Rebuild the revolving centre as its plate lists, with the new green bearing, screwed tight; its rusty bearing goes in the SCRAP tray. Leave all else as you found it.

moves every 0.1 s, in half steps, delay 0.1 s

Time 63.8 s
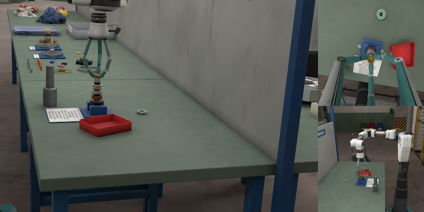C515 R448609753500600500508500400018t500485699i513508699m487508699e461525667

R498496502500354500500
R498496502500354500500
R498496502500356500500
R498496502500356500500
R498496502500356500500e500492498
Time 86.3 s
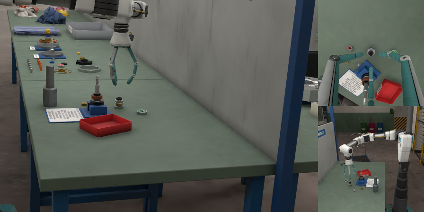C515 R468617780501600500554500416055t500466700i530517700m470517700e458532692

R437420420
R422454401e513470405
R419480395
R424518403
R437550422
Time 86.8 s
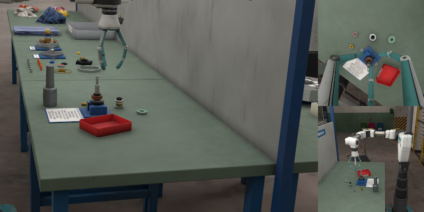C515 R456602764501600501554500416055t500466700i530517700m470517700e460523675

R459580451
R479598479
R490604497
R496600501
R498580502
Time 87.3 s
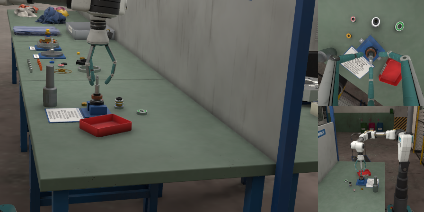C515 R448617753501600500553500415055t500466700i530517700m470517700e460531667

R498556502
R498532500
hold
hold
hold
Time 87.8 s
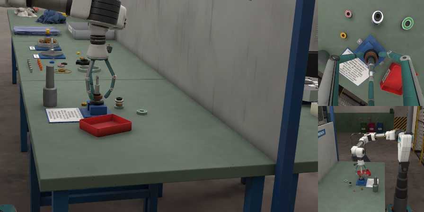C515 R448629753500600500554500416055t500466700i530517700m470517700e460537668

hold
Rt500506500i495497500m505497500
Rt500511500i490494500m510494500
Rt500504499i494496499m506496499
Rt500513496i483490495m516490495
Rt500522493i473485490m526485490
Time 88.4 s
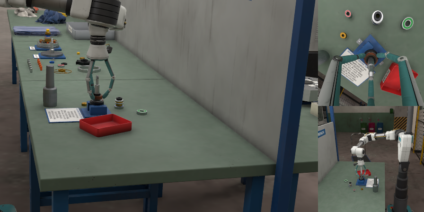C515 R448629753500600500554500416040t500473700i523513700m477513700e460538667

Rt500527491i467481486m533481486
R496492501
R498480502
R498470502
R498460502
R496452501500498500500
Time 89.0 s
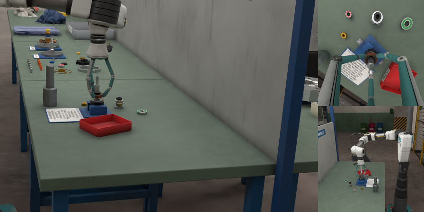C515 R448627753500600500554500416035t500476698i521512699m479512699e460537667

R496436501500496500500
R498420502500494500500
R498410502500494500500
R498406500500492500500e501452492
R498402498500492500500e501448492
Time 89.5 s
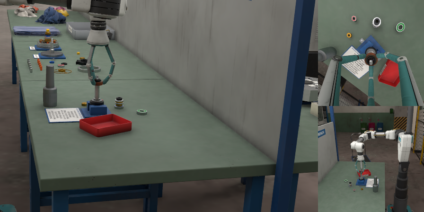C515 R448613753500600500556500417035t500476698i521513699m479513699e460531666

R502414488498492500500e500452484
R508430473498492502500
R515448452498492502500
R525466429500492500500
R532484408500492500500
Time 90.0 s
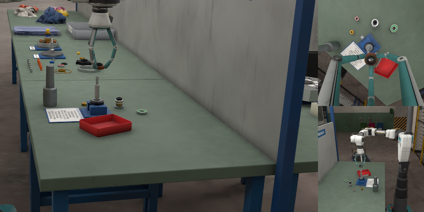C515 R450598748500600500561500421035t500476698i521513699m479513699e460522662

R541498389500494500500
R544514381500494500500
R544532381498492500500t500524492i467481485
R539552391498492500500
R532574408498492500500e465528412
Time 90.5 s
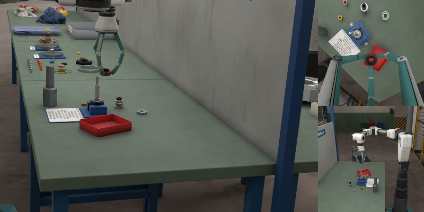C515 R459600725500600500565500424035t500476698i521513699m479512699e456523639

R527594427498492500500e472530435
R518610448498492500500
R511614467500492500500
R505606483500492500500
R499586492500492500500
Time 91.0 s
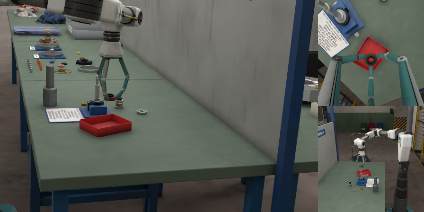C515 R464621712499600500569500428035t500476698i521513699m479512699e450530627

R498560500500492498500m533482486
R498538502
R496520501
hold
hold
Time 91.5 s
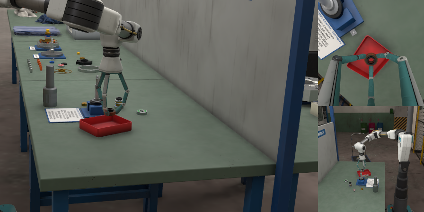C515 R465633711500600500572500431035t500476698i521513699m479513699e450535627

hold
hold
R492502489e492494487
R487508478
R482514469
R481520469
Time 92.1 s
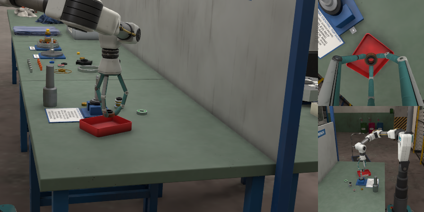C515 R464634709500600500572500431035t500476698i521513699m479513699e449535626

R485530478
R490538486
R495540495
R498534500
R498526500
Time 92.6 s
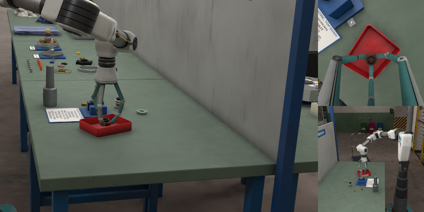C515 R461640705500600500572500431035t500476698i521513699m479513699e447537623

R496518501
R496510501
R498506502
hold
hold
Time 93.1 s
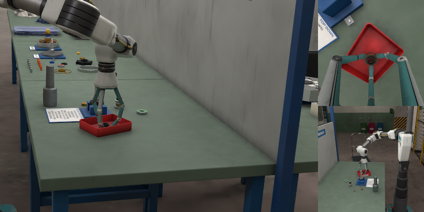C515 R461645705500600500572500431035t500476698i521513699m479513699e447539624

hold
Rt500518495i475485490m525486490
Rt500506499i491495498m509495498
Rt500499500i501500500m499500500
Rt500499500i501501500m499501500
Rt500499500i501501500m499501500
Rt500498500i501501500m499501500
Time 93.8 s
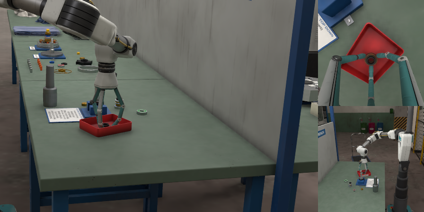C515 R461645705500600500572500431040t500474698i523514699m477514699e447539624

Rt500497500i502502500m497502500
Ri502501500m498501500
Rt500498500i503501500m497501500
Rt500498501
Rt500498501i502501500m498501500
R498492502
R498484502t500499500
